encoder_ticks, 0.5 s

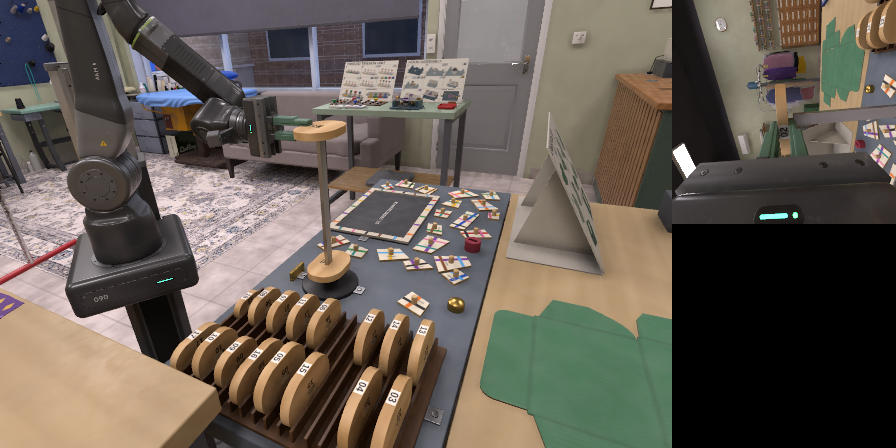R joints -75 15 120 50 -57 -122, 347 360 325, 82 58 0, 0 0 -100, 13. Torso joints 432. Base. Camera 998 94 464, -81 40 -43, 46 89 -5
1195,2223,3410,2613,1401,655,13,432,0,0,2048

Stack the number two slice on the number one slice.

1192,2253,3420,2597,1372,689,0,432,0,0,2048
